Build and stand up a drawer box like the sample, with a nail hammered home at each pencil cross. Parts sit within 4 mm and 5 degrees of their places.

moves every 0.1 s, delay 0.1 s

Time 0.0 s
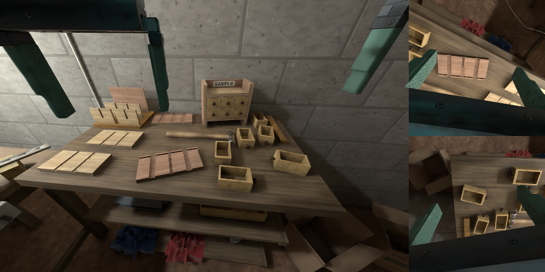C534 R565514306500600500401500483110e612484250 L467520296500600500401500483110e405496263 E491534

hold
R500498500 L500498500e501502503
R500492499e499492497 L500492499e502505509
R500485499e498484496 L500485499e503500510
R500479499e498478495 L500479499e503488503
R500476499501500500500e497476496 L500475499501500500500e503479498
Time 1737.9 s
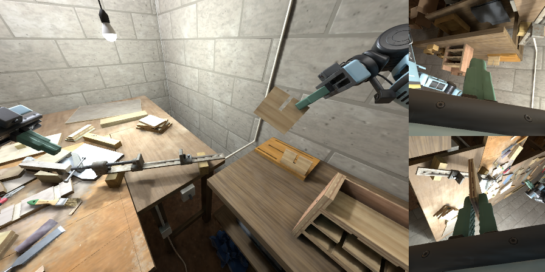C534 R561537344423563496464451420008e619536278 L403558318576565495506500600000e357550249 E499535

B475509429
B474509425
B473509423
B473510422
B473510422
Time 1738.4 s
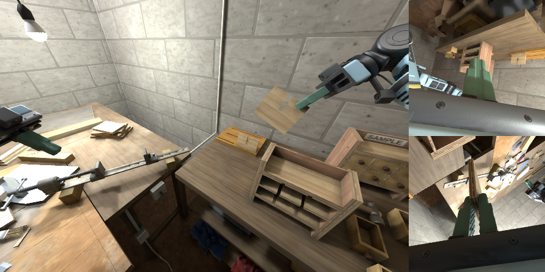C534 R561537344423563496464451420008e619536278 L403558318576565495506500600000e357550249 E499535

B474509424
B475508429
B478508436
B480507443
B483506451
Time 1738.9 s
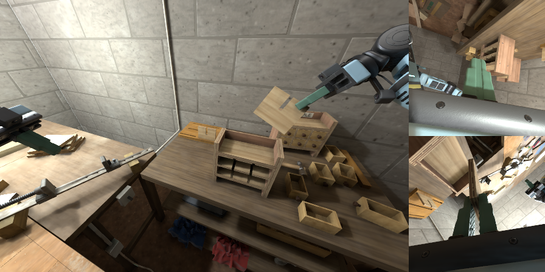C534 R561537344423563496464451420008e619536279 L403558318576565495506500600000e357550249 E499535

B487504462
B491503472
B494502483
hold
hold
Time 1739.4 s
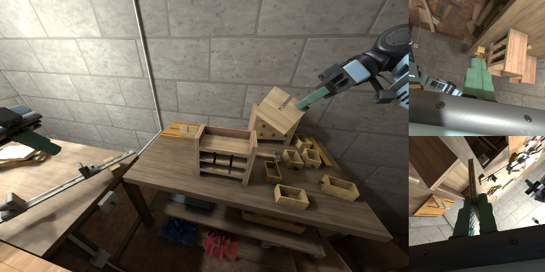C534 R561537344423563496464451420008e619536279 L403558318576565495506500600000e357550249 E499535

hold
hold
hold
hold
hold
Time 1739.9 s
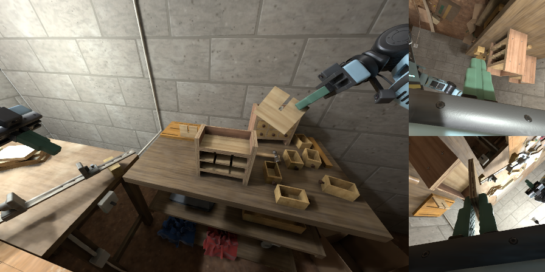C534 R561537344423563496464451420008e619536279 L403558318576565496506500600000e357550249 E499535

hold
R493493498500498502500 L505498500503501500532
R484484494500496505500 L510495499507503501500
R475475491499493507500 L515493498512504501500
R469470490499492508500 L518491498514505501500
R464467488499491510500 L521490498516506501500
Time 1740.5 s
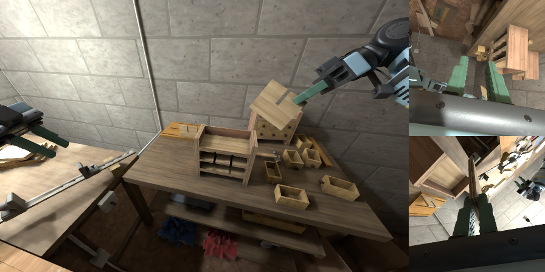C534 R553529341419557489474448418008e614534282 L408556318575566500511487599032e356550248 E499535

R462466486499490512500e484495513 L523490499517506501500
R462469484499489514500e485497512 L523489499517506501500
R463473482499489514500e485505512 L523489498517506501500e500499500
R467482481498489514500e486518514 L523488498517506501500e500498499
R471490481497489515500e487528513 L523488498517506500500e500498499
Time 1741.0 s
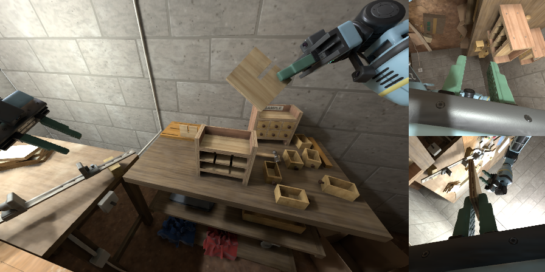C534 R533513333412538472503444417008e606536289 L420551317574566512522458588032e356550247 E499535

R478501482497490516500e491535509 L523489499517506501500e499499500
R484508482497492515500e495540505 L524489498517507501500
R490514483497493514500e497542501 L524488498517507501500
R494516486497494512500e496540499 L523488498517506501500
R496515489498495510500e494535499 L523488498517506501500
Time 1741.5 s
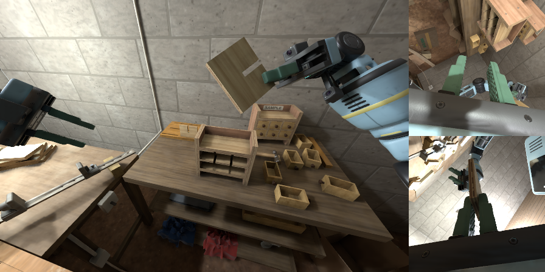C534 R524516323411512456531444423008e603557291 L433544317575562524533434567032e356549248 E499535

R496512492499497507500e493529499 L523488498517506501500
R498507495499498504500e495517500 L524488498517506500500
L524488498517506500500
L524488498517506501500
L523487498517506501500
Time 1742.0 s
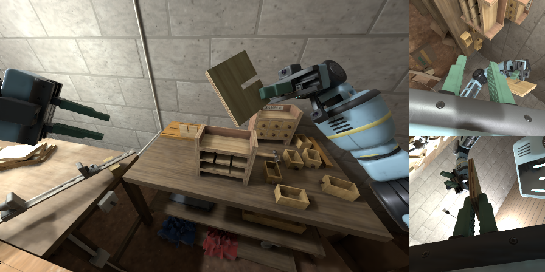C534 R523520320412503452539446426008e601564291 L446537316577554533541417538032e358549252 E499535

L524488497517507501500
L523488497517506501500
L523488498517506501500
L524487498518506501500e507497512
L524488497517506501500
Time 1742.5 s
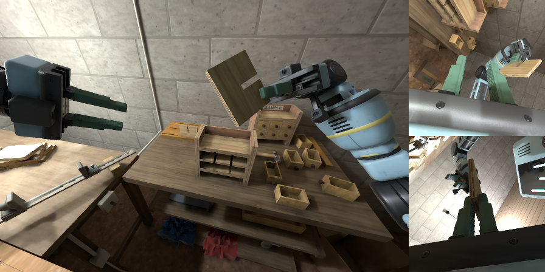C534 R523520320412503452539446426008e601564291 L459531315581544540546411505032e361549259 E499535

L524488496517506501500
L524488497517507501500
L524487497517507501500
L524487497517506500500
L523488497517506500500
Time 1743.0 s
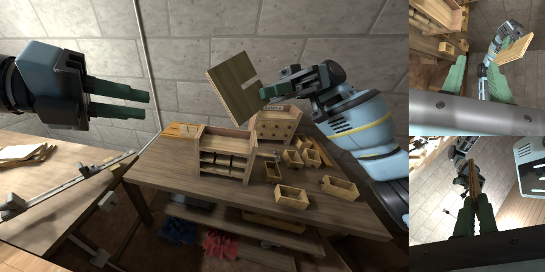C534 R523520320412503452539446426008e601564291 L472524313585533542547416471032e367549267 E499535

L523488496517506501500
L524487496517506501500
L524488496517506501500
L523488497517506501500e513496514
L520489497515506501500
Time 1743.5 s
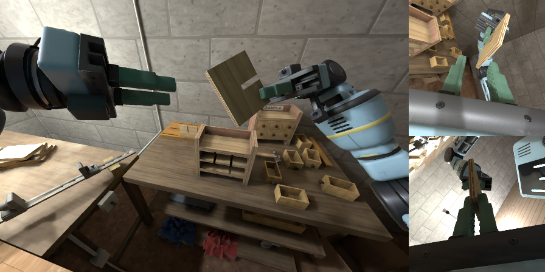C534 R523520320412503452539446426008e601564291 L485517311589521540543431441032e375548276 E499535

L517490497513505501500
L514493498510503500500
L511495498508503500500
L506497499
hold
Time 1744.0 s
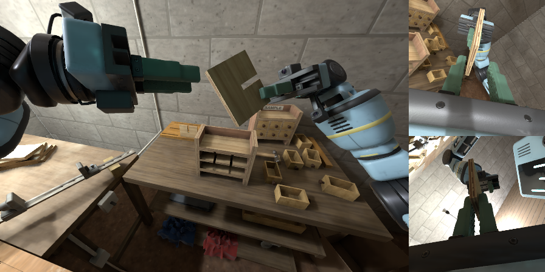C534 R523520320412503452539446426008e601564291 L493513310592515537539446425032e379547280 E499535

hold
hold
L503503506500499499500
L507505512500499498500
L513505513
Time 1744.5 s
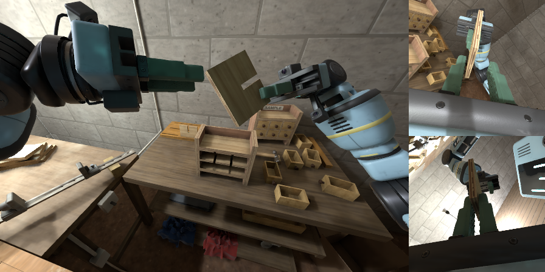C534 R523520320412503452539446426008e601564291 L495514313592513538539445426032e381549282 E499535

L517503510
L517502507
L512502504
L506500502
hold
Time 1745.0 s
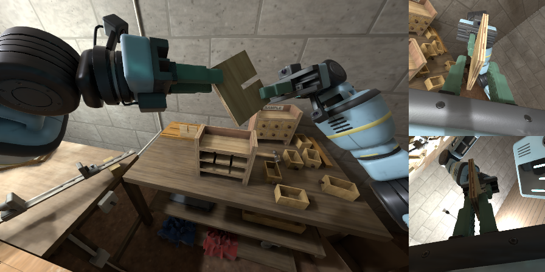C534 R523520320412503452539446426008e601564291 L502515316592513538538445426032e387549286 E499535

hold
hold
hold
L500501500500500500468
hold
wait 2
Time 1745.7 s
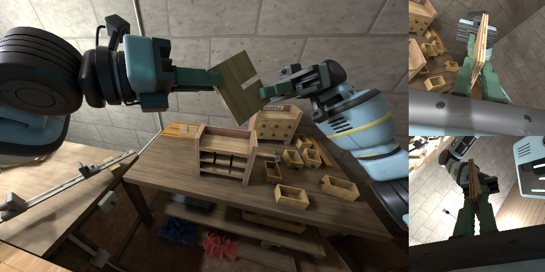C534 R523520320412503452539446426008e601564291 L502515316592513538538445426009e387549286 E499535

hold
hold
L499500501
hold
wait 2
R501500500500500500524
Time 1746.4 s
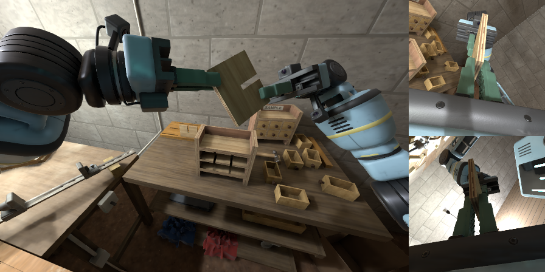C534 R523520320412503453538446425008e601564291 L502515316592513537538445426008e387549286 E499535

hold
R500500500
hold
hold
hold
R509500505e496502502
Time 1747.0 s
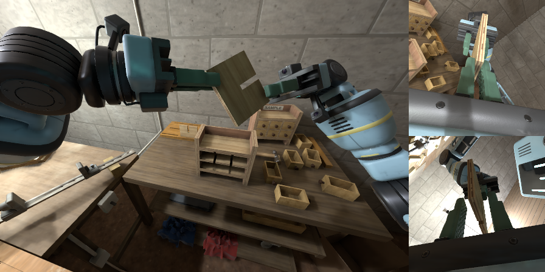C534 R523520320412503453538446425032e601564291 L501515316592513538539445426008e387549286 E499535

R520499510e495503502
R531501515501500499500
R538505517502502497500
R536511511505505493500
R530518503507508488500 L500501499501499500500
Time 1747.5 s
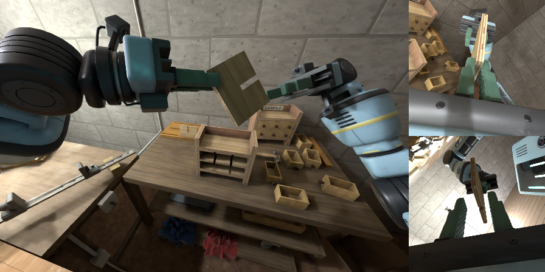C534 R537522327411507455535446423032e604563290 L501516316592513538538445426008e387549286 E499535

R527521498508510486500 L499508500501497502500
R527523497508510486500 L498518501500495505500
R526522498508510486500e529493477 L498529502500492507500
R527522499509510486500e529490475 L498537502501490509500
R528521498509510486500e526493475 L497542502501489511500
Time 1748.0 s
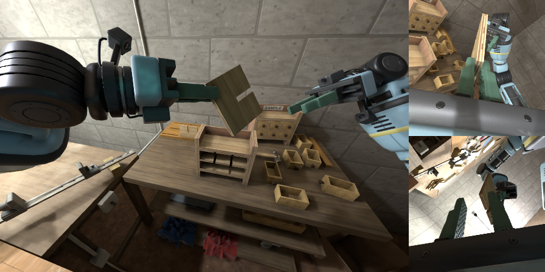C534 R552533326410535475507453412032e619560279 L501525317586520546550449430008e386551285 E499535

R528522498508509486500e522495476 L497545503501488512500
R527522499508509486500 L498548504501487512500
R528521499508510486500 L498548503501487512500
R529522499508510487500 L498548503501488511500
R529521498509510487500 L498548503501488512500
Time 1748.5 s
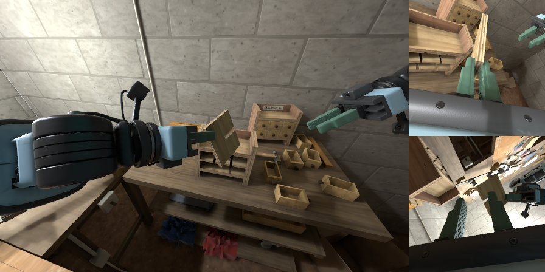C534 R569546326421561501477472407032e630558265 L499553318565537566576466444008e390557288 E499535

R529520498508510486500 L498547504501487512500
R529519499508510486500 L498547504501487512500
R527518499508509487500 L499548505501487512500
R524516498507507489500 L499549505501487512500
R520513499505506491500 L499547504501488511500
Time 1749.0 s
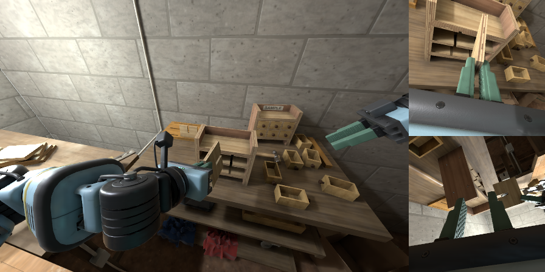C534 R582556325438575522458492409032e638555250 L498576320541546579591484462008e403566293 E499535

R515510499504505493500 L499543505501489510500
R508506500502503496500 L500535508501491508500
R503502500 L501526511500493506500
L502515513500496504500
L503505513
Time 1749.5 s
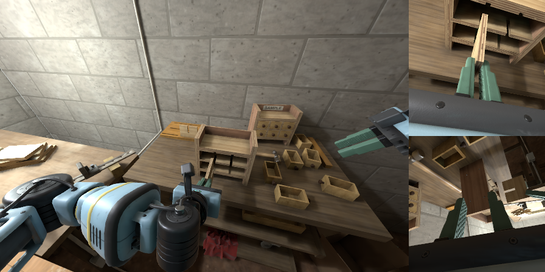C534 R587559325446579529453500412032e640553245 L498595325520550584597499478008e412572294 E499535

L502500508
L501499503
hold
hold
L501500500502500499506
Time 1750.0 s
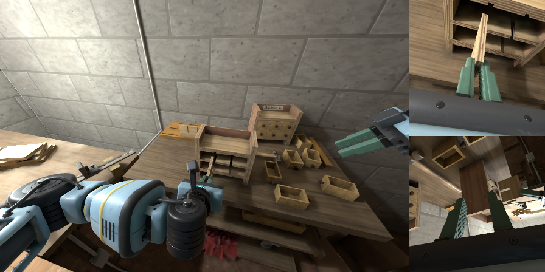C534 R587559325446579529453500412032e640553245 L499596328519550585598500478008e413572294 E499535

L502499500504501499500
L502498500506501499500
L502498501506501499500
L502499503504501499500
L502499505503500500500
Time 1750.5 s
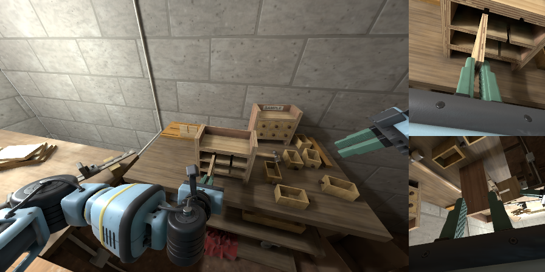C534 R587559325446579529453500412032e640553245 L500595328521542588597500477009e412573294 E499535

hold
hold
L500500500
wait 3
L501500501500501500500
L501500502
hold
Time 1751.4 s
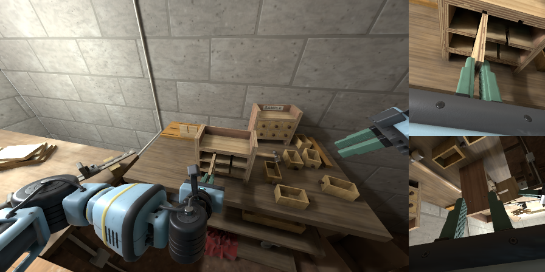C534 R587559325446579529453500412032e640553245 L500595330521541589597501476009e413573294 E499535

L500499502
L501499502
L501500502
hold
L500501501
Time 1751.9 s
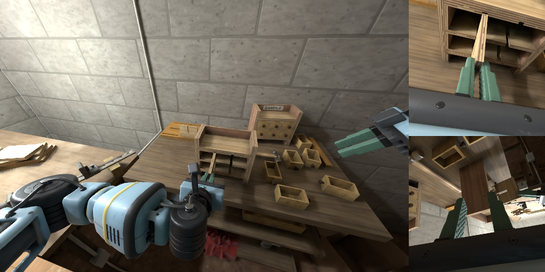C534 R587559325446579529453500412032e640553245 L500595330521541589597501476009e413572294 E499535

L500502501
L501501502
L501500502499500500500
L501499502498500500500
L500499502498500500500
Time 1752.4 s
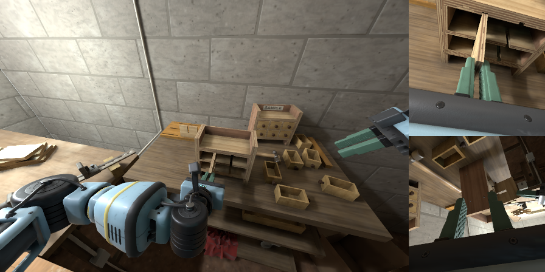C534 R587559325446579529453500412032e640553245 L501595331521542588597501476009e413572294 E499535

L501499502498500501500
L501499503498500501500
L501498504497500501500
L501498504497500500500
L501498505498500500500
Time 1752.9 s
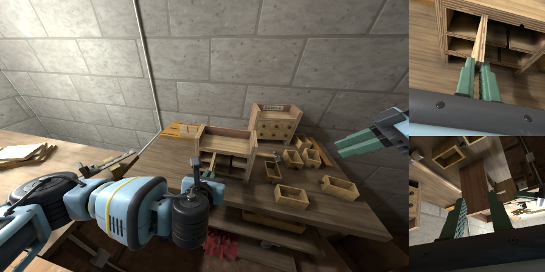C534 R587559325446579529453500412032e640553245 L501594333520547586597501477009e413571295 E499535

L501498505499500500500
L501498504499500500500
hold
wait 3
L500500500
L501500502
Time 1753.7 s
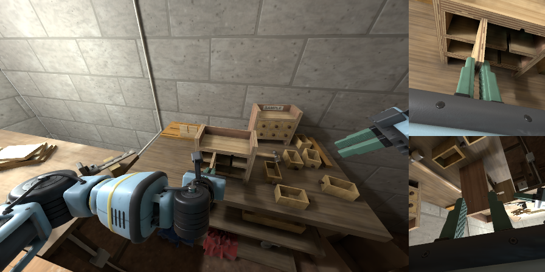C534 R587559325446579529453500412032e640553245 L501594334520548585597501477009e414570295 E499535

L501500504
L501500505
L501500506
L502500506
L502499505
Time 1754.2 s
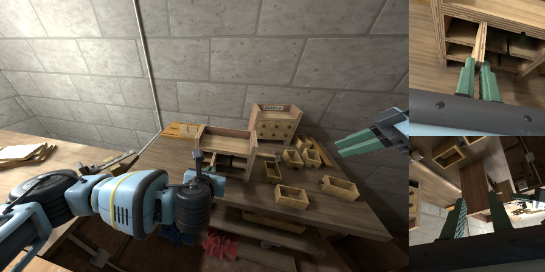C534 R587559325446579529453500412032e640553245 L502594337520548585597501477009e414570295 E499535

L501499505
L501500505
L501500505
L501500504
L501500503
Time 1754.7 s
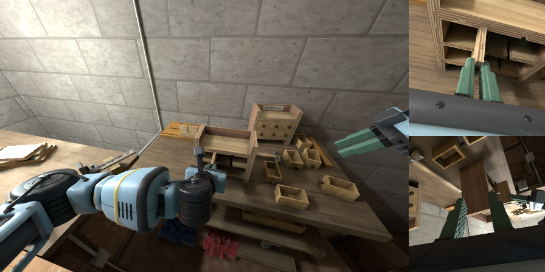C534 R587559325446579529453500412032e640553245 L503594340520548585597501476009e415569295 E499535

hold
hold
L500500499500500500513
hold
L500500500
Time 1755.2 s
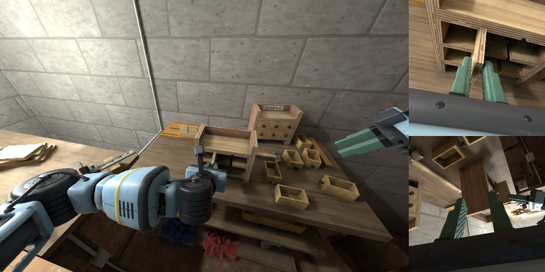C534 R587559325446579529453500412032e640553245 L503594340520548586597501477022e415569296 E499535

hold
hold
L498500495
L497501487
L497508486
L498518492
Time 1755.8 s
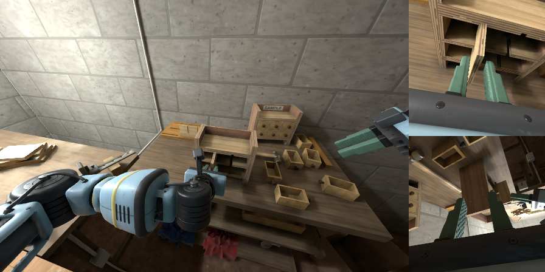C534 R587559325446579529453500412032e640553245 L502595336520548586597501477022e414571295 E499535

L499522497
L499520499
L500512500
L500505500
hold
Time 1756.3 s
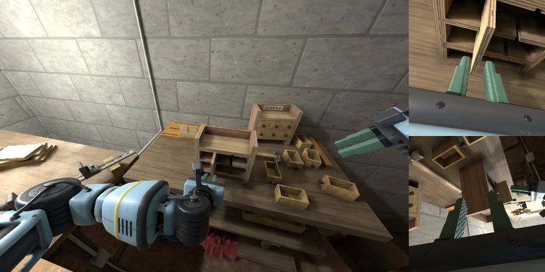C534 R587559325446579529453500412032e640553245 L502603335520548586597501477022e414575293 E499535

hold
L500500500500500500478
hold
hold
hold
hold
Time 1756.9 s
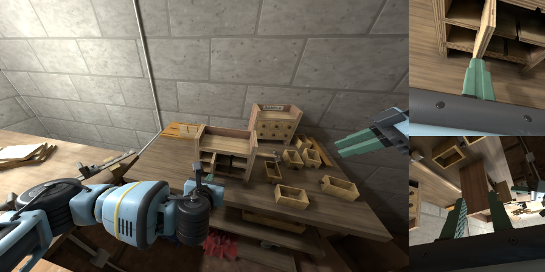C534 R587559325446579529453500412032e640553245 L501603335520548586597501477000e414575293 E499535

L501500502
L501500505
L502500505
L501500505
L501499505
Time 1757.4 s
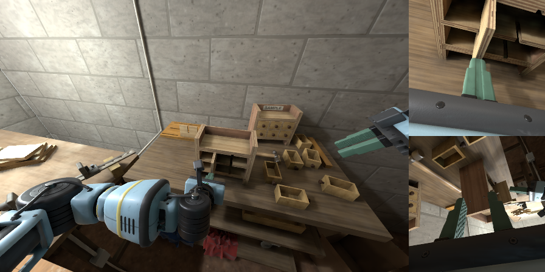C534 R587559325446579529453500412032e640553245 L502603337520548586597501476000e414575294 E499535

L501499505
L501500504
L501501504
L501500505
L501500505
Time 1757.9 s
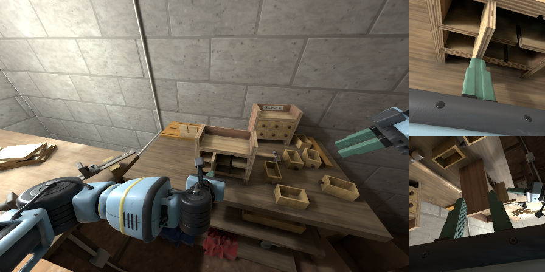C534 R587559325446579529453500412032e640553245 L503603340520548586597501476000e415574294 E499535

L501500505
L501500504
L501500502
hold
hold
L500500500
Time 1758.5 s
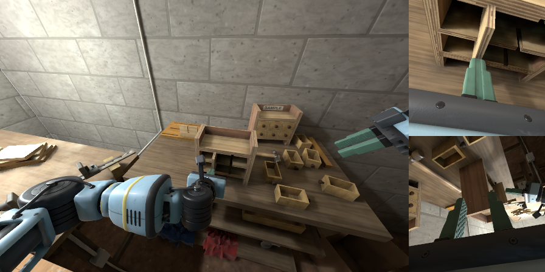C534 R587559325446579529453500412032e640553245 L503603341520548586597501477000e415574294 E499535

L500500502
L501500504
L502500505
L502500505
L501500505
L501500505
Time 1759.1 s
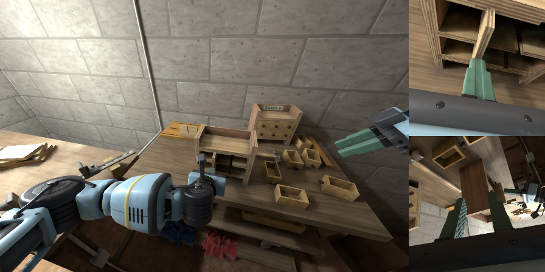C534 R587559325446579529453500412032e640553245 L504603344520548586597501477000e416574294 E499535

L501499506
L502499506
L502500505
L501500505
L501500506
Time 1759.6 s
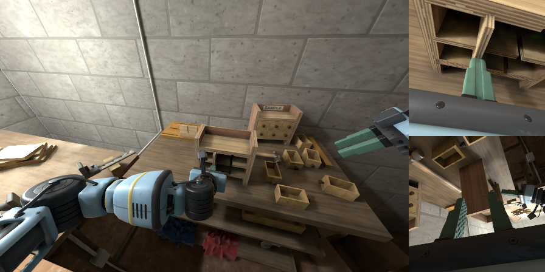C534 R587559325446579529453500412032e640553245 L504603346520548586597501477000e416573295 E499535

L501500506
L502500505
L501500505
L501500505
L501500505
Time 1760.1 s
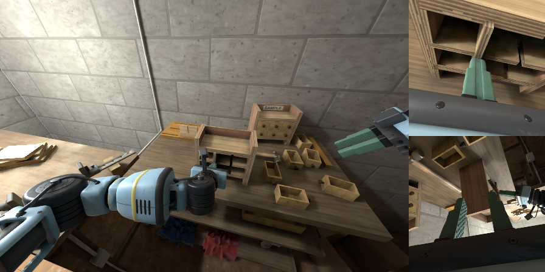C534 R587559325446579529453500412032e640553245 L505603349520548586597501477000e417573295 E499535

L501500504
hold
hold
L497500489
L493500479
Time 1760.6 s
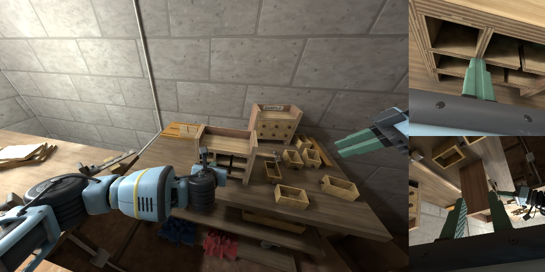C534 R587559325446579529453500412032e640553245 L505603350520548586597501477000e417573295 E499535

L486498475498496497500
L479494478496492493500
L475491485494489490500
L473491493493487489500
L473491496493486489500
